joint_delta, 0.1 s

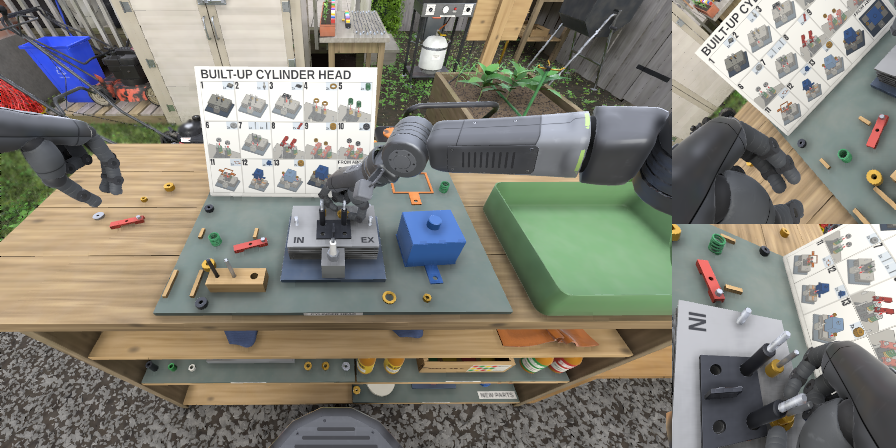R joints 106 28 -113 95 94 -36 12, 492 -16 71, 0 1 -100, 57 82 1, 16, tips 18 25 107, 18 68 108, 6 44 65, -10 42 58, -22 41 52. L joints 137 83 -106 121 94 -77 26, 369 332 242, 0 0 -100, -97 25 0, 12, tips 14 -33 125, 24 -60 126, 6 -60 125, -10 -40 66, -21 -39 60. Torso joints 272. Base. Head 0 45. Camera 72 0 495, 68 0 -73, 0 -100 0

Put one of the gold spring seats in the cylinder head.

R502501503499504497497501t500500500i500499500m500500500r500500500l500500500 Lt500501500m500500500r500500500l500500500
